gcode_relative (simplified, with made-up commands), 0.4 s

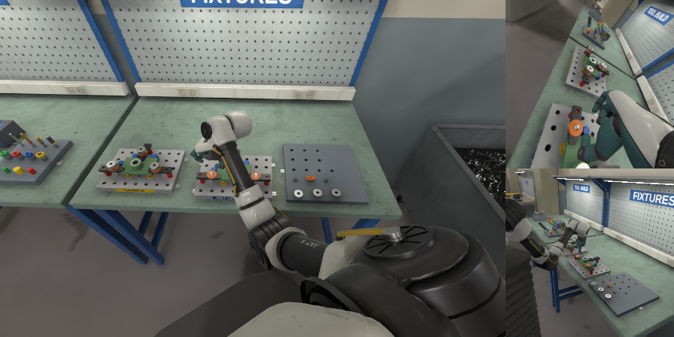R 554 -154 972, 0 0 -100, 77 64 0, 29, tips 16 17 107, 16 77 108, 6 44 74, -10 40 66, -21 39 59. Base. Head -30 50. Camera 60 -41 1535, 56 -32 -77, -50 -87 0

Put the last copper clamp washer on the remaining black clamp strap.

G91 G1 X0.0 Y0.0 Z0.0 A0.0 B0.0 C0.0 S63.1
M100 (thumb) -1.1 -26.1 17.1
M100 (index) -0.7 23.5 17.4
